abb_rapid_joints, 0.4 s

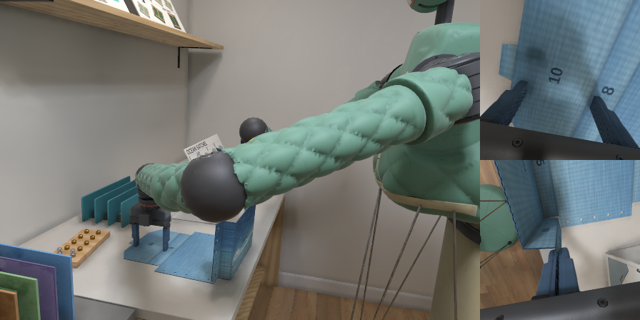R joints 53 30 -70 126 60 -107 -5, 549 -8 154, 4 0 -100, 100 -1 4, 1. L joints 68 35 -89 89 71 -78 -34, 812 135 14, 0 0 -100, -100 0 0, 84. Torso joints 770. Base. Camera 357 1085 517, 19 -96 -22, -98 -21 5
T_ROB_R: MoveAbsJ [52.6,30.5,-69.9,126.0,60.4,-106.8,-4.6], vmax, fine, tool0;
T_ROB_R: g_MoveTo 1.4;
T_ROB_L: MoveAbsJ [67.8,34.5,-89.2,88.7,71.4,-77.6,-34.1], vmax, fine, tool0;
T_ROB_L: g_MoveTo 84.4;
Set_torso [770.3];
Set_base [0.0,0.0,0.0];

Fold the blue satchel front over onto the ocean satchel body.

T_ROB_R: MoveAbsJ [52.4,30.6,-69.8,126.0,60.4,-106.3,-4.8], vmax, fine, tool0;
T_ROB_R: g_MoveTo 22.4;
T_ROB_L: MoveAbsJ [67.6,34.4,-89.2,88.5,71.3,-77.4,-34.3], vmax, fine, tool0;
T_ROB_L: g_MoveTo 84.5;
